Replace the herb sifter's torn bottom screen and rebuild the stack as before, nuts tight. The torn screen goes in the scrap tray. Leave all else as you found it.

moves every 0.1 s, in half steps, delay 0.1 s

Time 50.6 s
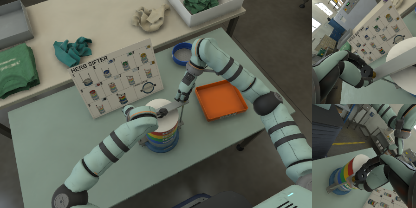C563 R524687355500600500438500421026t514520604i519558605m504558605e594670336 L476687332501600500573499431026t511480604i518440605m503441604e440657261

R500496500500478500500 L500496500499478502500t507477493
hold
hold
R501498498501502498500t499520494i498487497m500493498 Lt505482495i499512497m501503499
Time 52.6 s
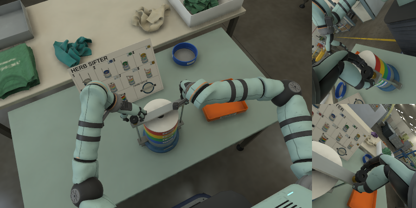C563 R524687356500600499493501600038t513514604i518565605m504565605e602656338 L476687332501600500400501502038t512486604i518435605m504436605e446670266

L501496498501520503500
hold
L502496496
L502496496499500502500
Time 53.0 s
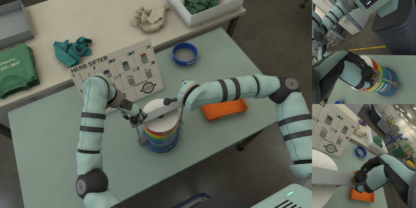C563 R524687356500600500512500599038t513514604i518565605m504565605e596648337 L476687332501600500402501520038t512486604i518435605m504435605e450665271

R501496498
Rt499506500i499494500m499494500 Lt500495500i500505500m500505500
Rt499511500i499489500m499489500 L502498496500498500500t500489500i500511500m500511500
R502496496500498500500t500507500i500493500m500493500 Lt500491500i500509500m500509500
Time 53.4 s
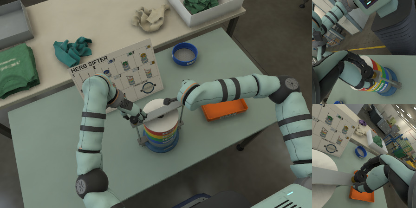C563 R524687356500600500511500599034t513516604i518562605m503563605e596648337 L476687332500600500402500520034t512484604i518437605m504437605e451665271

Rt500506499i500499499m500501499 Lt501493499i500504499m500501500
R501498498500484500500t501516496i500493497m501500498e509528504 L501498498499484502500t502483495i499509497m500502498
R501498498500456500500t502525491i499486495m500496497 L501498498499456502500t503474491i499515495m500505497
R501498498499428502500m500494498 L501496498500428500500e467546462
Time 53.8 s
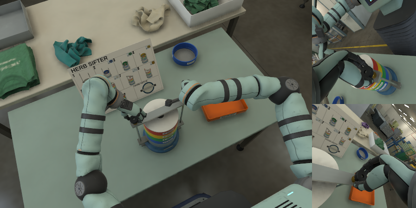C563 R524687355500600500495500600028t513519604i518559605m504560604e600653337 L475687332500600499400500504027t512480604i518440605m503441605e448667269

R503498499499406502500t502526491i499483495m500491498 L504496497502406501500t504474491i499518494m500509497
R503496499500394500500 L504496497502394501500
R503496499500392500500 L501496498501392498500i499518495m501508498
R503498499502390501500 L501496498501392498500t504473491e469506457
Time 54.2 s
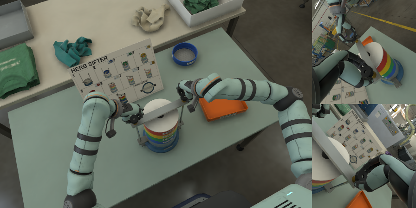C563 R524687355501600499435501576027t513520604i517559605m503559605e608665337 L476687332499600499419499441026t512480604i518441605m503442604e440675260

R502498501501390503500e500550491 L501496498502394501500
R502498501499390502500 L503498499502394501500
R502498501500392500500 L503498499501392498500e497462505
R502498501500392500500 L501498498501390498500
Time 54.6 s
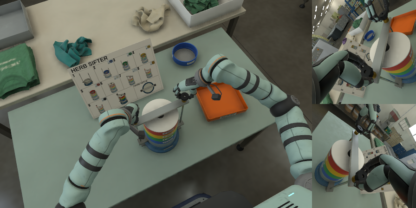C563 R524687355501600500400501492026t513520604i517559605m503559605e608675336 L476687332500600500499500400026t511480604i518441605m504442605e435670253

R500498500497390501500 L501498498500392500500
R500498500498390499500 L503498499499392502500
R501498498500390500500 L502498501499390502500
R501494498502416501500 L500494500499416502500
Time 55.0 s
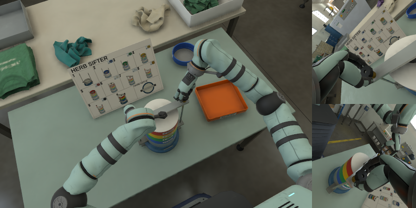C563 R524687355500600499439499421026t513520604i517559605m503559605e591667336 L476687332501600500573500432026t511480604i518441605m504442605e441653262

R500488500502460501500 L500488500499460502500t506474490
R499488497 L501486498
R499492497
hold
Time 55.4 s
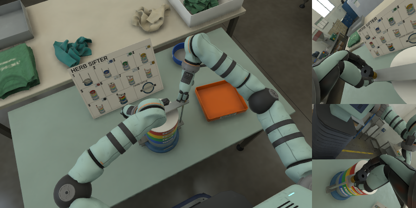C563 R524686355499600500454500411026t513520604i517559605m503559605e587664336 L476686332500600500584500446026t512480604i518441605m504442605e444647265

hold
R501484498501516498500t500523493i500486497m501493498 L501472498t502486497i499509498m500504499
R501472498500530500500t500520494i500487497m501494498 L498452499500502500500t500500501i500501500m500501500e503484499
R502470496500536500500t499518495i500488497e520506505 L485460493500510500500t499500500i500501500m501500500
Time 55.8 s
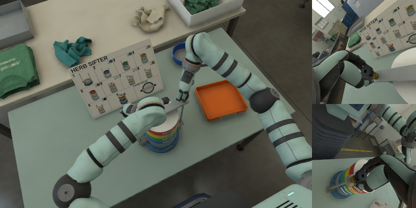C563 R524683356500600500444500417027t512520604i518559605m503559605e590663336 L475680332500600500584500446028t512481604i518440606m503441605e445644264

R503472495500534500500t500515496i500490498m500495498e518508504 L467480485500520500500t500499500i500501500m501500500
R509474485500526500500t501513497i499491498 L448506478500528500500m500501500
R521484470500518500500t502512497 L439530474500532500500t501496500i499503500
R534516456500520500500t502515496i499490497 L442548473500534500500t501488498i499508498m500503499
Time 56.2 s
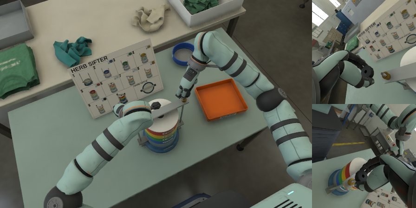C563 R526679354500600501429500429027t511520604i518559605m503560605e594665337 L467681329500600500574500433030t512483605i518440606m504441605e438650258

R543550450498524499500t502518495i500488497m500494498 L447558476499536502500t502481495i499512497m500505498
R542574458497524501500t502518495 L455566479499530502500t502480494i500514496m500506498
R533588471497524501500 L456574480500524500500t502482495i500512497
R525594481498524499500t503518495m501494498e542580471 L455580479500518500500t501484496
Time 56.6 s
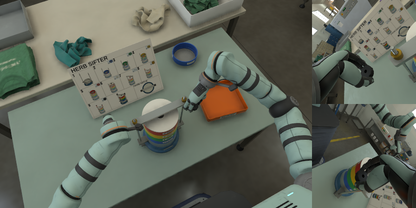C563 R535694344500600501416500445027t511520604i519559605m503559605e613681334 L454697324500600500553500415027t512480604i518440606m503442605e428668241

R519596487498524499500e535580468 L455586479500514500500t501485496i499511497m500505499e491560449
R518596491500524500500e532574464 L456590480500512500500
R516596494500524500500e527570460 L459590479500510500500t501486497i499510498m500504499
R516596494500526500500e523568456 L461588480500510500500t501487497
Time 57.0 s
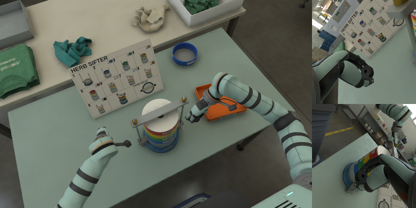C563 R538713342500600500408500460027t512520604i519559605m504559605e619694328 L445715320500600500546500411027t512481604i518441605m503442605e427678232

R515596496500526500500e520566452 L463592480500510500500i499509498
R512596497500524500500e515562449 L463592480502510501500m501503499
R511598496500524500500e511558448 L463592480502510501500t501489498i499508498
R511598496502526501500e508556444 L465592481500508500500
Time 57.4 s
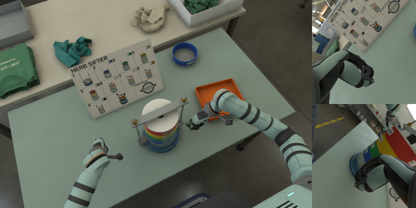C563 R541738342500600499402500481027t512520604i519559605m504559605e625711315 L436738316500600500537500407027t512481604i518440606m503442605e428688221

R508594497502526501500e503552446 L468592483500506500500
R506586496502522501500t504518495i498488497e498544453 L475584486
R505572498503518499500e494534460 L483572490t501487497i500509498
R504550500501512498500e492522474 L492552494t501486497
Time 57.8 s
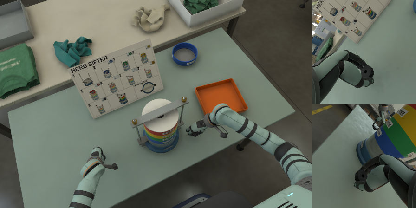C563 R542756341500600500400500496027t513520604i518559605m504559605e626720306 L430756313500600499535499406028t512481605i518441606m504442605e430694219

R503530499500504500500 L499532497
R501514498 L503514499
hold
hold
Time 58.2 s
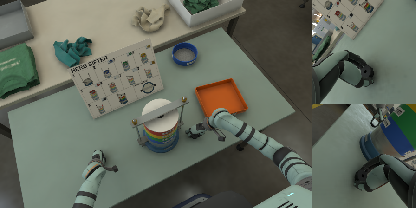C563 R542762342500600500400500499027t514519604i517559605m504559604e625723302 L429762313500600500535500406027t512481605i518441606m504442605e432698220

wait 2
Rt501514497i500491498m500496499 L501498498500502500500t501490498i499506498m500503499
R501498498500502500500t500505499i500497499m500499499 Lt500497500i500502500m500501500
Rt500499500i500501500m500501500 Lt500501500i500499500m500499500
Rt500499500i500501500 Lt500501500i500499500
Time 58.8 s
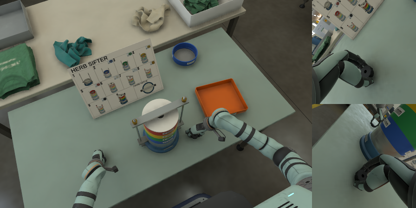C563 R542762341500600500400500500028t514519604i518560605m503559604e625723302 L429762313500600500534500406029t511482605i518440606m504441605e432698220

Rt500498500i500502500m500502500 Lt500502500i500498500m500498500
R500494500t500498500i500502500m500503500 L503494499t500502500i500498500m500497500
R500476500t500496500i500504500m500505500 L503476499t500506500i500495500m500494500
R503454499m500503500 L504454502t501504500
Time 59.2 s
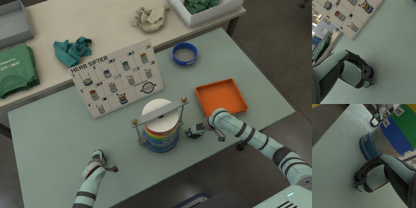C563 R542760342500600500400500500034t513516604i518563605m503563604e625722303 L429761313500600500534500406035t511485605i518437606m504438605e431697219

R502434496500512500500 L512434512
R499422497500528500500m500501500 L520420527500498500500i500499500
R495416497500536500500t499499500i500501500m500501501e502486514 L530416540
R495412497500536500500e495484520 L539414549500500500500
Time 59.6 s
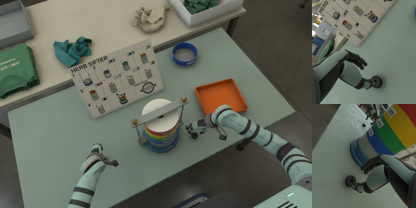C563 R542747341500600500401500514039t513513604i518565605m503565605e627719305 L432747317500600500535500406041t512487605i518434606m504434605e429693221

R492404494500530500500e491474533 L542412546
R488394492499524502500e486462549 L544412543
R486390491499520502500e481450555 L549410536500502500500
R486392491500520500500e475442559 L553408529500506500500
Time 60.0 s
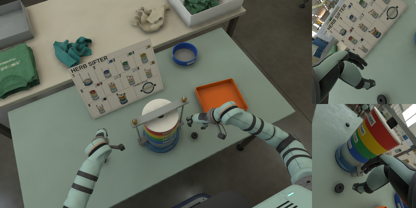C563 R539725340500600500407500535040t513513604i518566605m503566605e626714313 L441728327500600500535500406041t512487605i518434606m504434605e429687232

R485392493500520500500e472432560 L555408519500514500500
R483392494498520499500e468422560 L558410512500522500500
R479392497498520499500e465412556 L558410507500524500500
R478394505500520500500e464408549 L560410504500524500500
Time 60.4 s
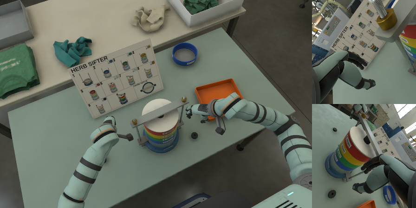C563 R536702339500600500413500550040t513513604i518566605m503566605e620698326 L454709332499600500523500403041t512487605i518434606m504434605e430679241

R474398519499514502500e462414540 L561410502501524498500
R468408536e453430529 L563412498501524498500
R464440558500502500500e447464515 L565414497498526499500
R462476573e446494503 L564426499498526499500
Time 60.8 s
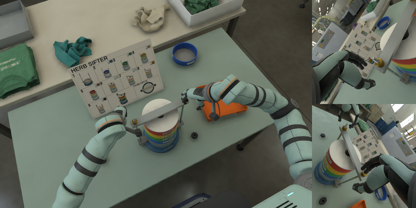C563 R528681348501600499418501557040t513513604i518566605m503566605e608678335 L469687332500600500502500400041t512487605i518434606m504434605e432667249

R474518552 L547474500500518500500
R491548520 L525522498500510500500
R498554504 L511540496501506498500
R501544498 L504538495
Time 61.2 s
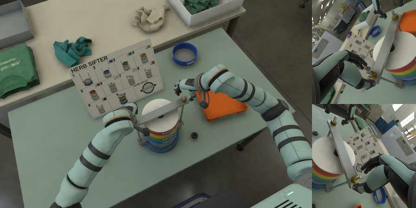C563 R524688355500600500418501557040t513513604i518566605m503566605e605684334 L476688332500600500492500400041t512487605i518434606m504434605e433668251

R502524496 L502522496500500500500
R502506496 L501506498
hold
hold
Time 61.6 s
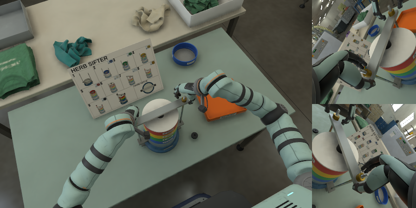C563 R524692355500600500418500557040t513513604i518566605m503566605e605686333 L476692332500600500492500400041t512487605i518434606m504434605e433670251

Rt500503500i500497500m500497500 Lt500496500i499504500m500503500
Rt500509500i500492500m500491500 L501496498500502500500t500491500i499509500m500509500
R501498498500502500500t500512500i500488500m500488500 Lt500487500i500513500m500512500
Rt500512500i500489500m500489500 Lt500491500i500509500m500509500
Rt500503499i500498499m500499499 Lt501497499i500503499m500499499
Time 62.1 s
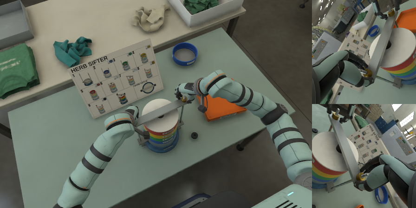C563 R524692355500600500418500558023t513521605i518557605m503557606e605686333 L476692332500600500491500400024t512479605i518441606m504443606e433670251

Rt501507498i500496499m500497499 Lt501492498i500507498m500502499
Rt501509497i500495498m500497498 Lt501491497i500506498m500503499
Rt501508498i500495499 Lt501490498i500507499
R501496498t500503500i500498500m500499500 Lt501491498i499506499
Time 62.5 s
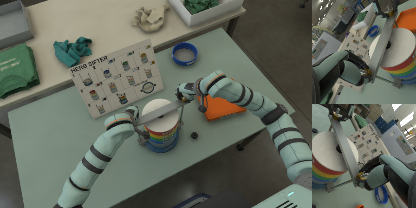C563 R524692355500600500418500558014t513526604i518553604m503553604e605687333 L476692332500600500491500400015t513474604i518447605m504447605e433670251

Rt500502500i500499500
Rt500503499 Lt501491497i499507498m500503499
R501492498t500503499 L501494498t501490497
R501472498i499498500m500499500 L501472498
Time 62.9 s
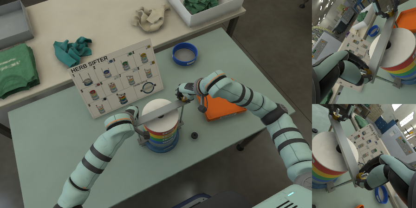C563 R524692355500600500418500558015t513525604i518554605m503553605e605686333 L476692332500600500491500400014t513474604i517447605m504447605e433670251

R501450498500498500500e489472510 L501450498
R501440498e486466511 L501440498500498500500
R503442499 L499442497
R511460510t500505499i500497499 L486462496
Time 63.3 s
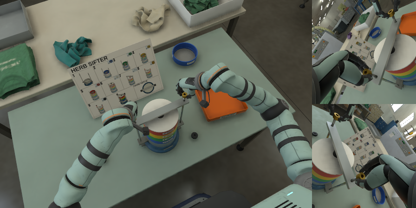C563 R524680355500600500418500557015t513525604i517554605m503553605e603678335 L476680332500600500492500400014t513474604i517447605m503447605e434663252

R521484521t500506499i500496499m500498500 L471488495
R530522534 L454524494
R536558541i500495499m500497499 L445556494
R531580537t501507499e522568477 L452578495
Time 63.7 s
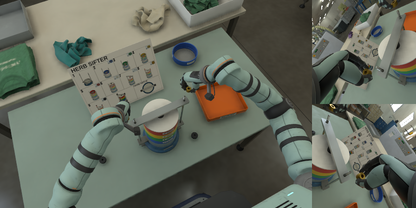C563 R529683361500600500418500557014t513526604i518553605m503553606e606679335 L468683332500600500492500400014t513474604i517447605m503447605e432664249

R522588524t501508498i500494498e515572472 L467588496
R516592514t501509498i500494498m501497499 L478592494
R511594510t501508498 L487594494
R508596506t501506498i500496499m500498499 L494596495
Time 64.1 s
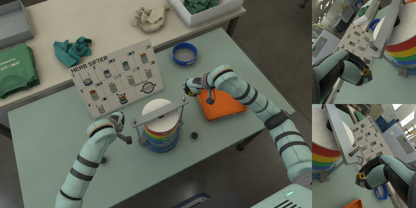C563 R533703367500600499418501557014t513526604i518553605m503552605e611694330 L461703331500600500492500400014t513474604i517447605m503447605e430676243

R505596503t501507498 L497596496
R504594502t501506498 L499594497e518562486
R504596500t501507498 L500594496
R503596499t501508498i499494498 L503596495
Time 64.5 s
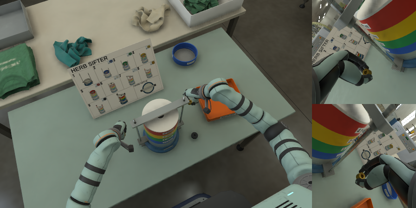C563 R534725368500600499418501557014t513526604i518553605m503552605e613705322 L460725331500600500492500400014t513474604i517447605m503447605e433689239

R503594499t501509497m501497499e495542464 L502596496
R504594500i499493498 L502596496
R503594499 L502592496
R502584501 L502582496
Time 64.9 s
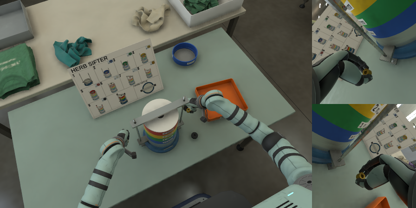C563 R535750368500600499418501557013t513526604i518553605m504552605e613716313 L460750330500600499492499400014t513474604i517447605m503447605e439702236

R503570499 L501570498t500491498i500508498
R501548498 L501548498
R501528498502500501500 L501528498
R501510498t500508498i500495498m500498499 L502512496
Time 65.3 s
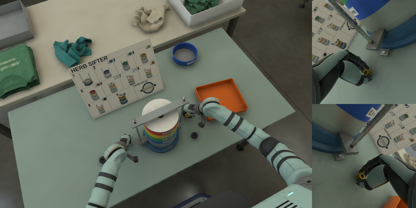C563 R535762369500600500418500557013t513526604i518553605m504552605e612719310 L460762330500600500492500400014t512474604i518448605m503447605e442707236

R501500498t500506499
hold
Ri499496499
Rm500499500
